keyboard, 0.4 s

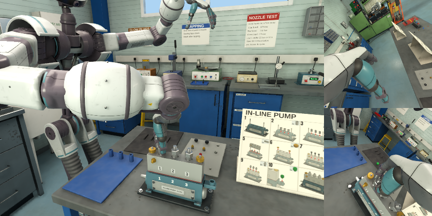R -10 350 613, 0 100 0, -10 0 100, 17, tips 19 38 153, 34 76 155, 9 76 155. L 219 -90 1191, -1 100 0, -99 -1 10, 119, tips 21 14 152, 30 -130 154, 6 -130 154. Base. Camera 540, -1 32 95, 100 3 0

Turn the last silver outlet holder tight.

R> e16 x17 thumb 2 9 -5 index -1 -6 -2 middle -1 -6 -3
